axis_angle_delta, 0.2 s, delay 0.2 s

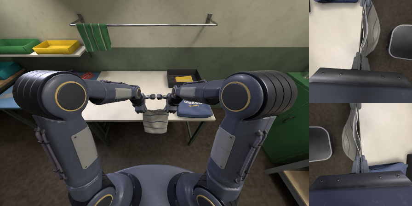R 491 -76 1035, 26 23 -94, 96 1 26, 3. L 490 61 1036, 26 -22 -94, -96 -1 -26, 3. Base. Head 0 49. Camera 51 0 1604, 66 0 -75, 0 -100 0

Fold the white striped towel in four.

right position: 5.1 0.1 -3.4; rotation: -0.46 -0.88 0.14 0.1; gripper: 0.4
left position: 5.2 0.1 -3.4; rotation: -0.91 0.41 0.05 0.5; gripper: 0.4
base: 0.0 0.0 0.0
head: 0.1 0.0
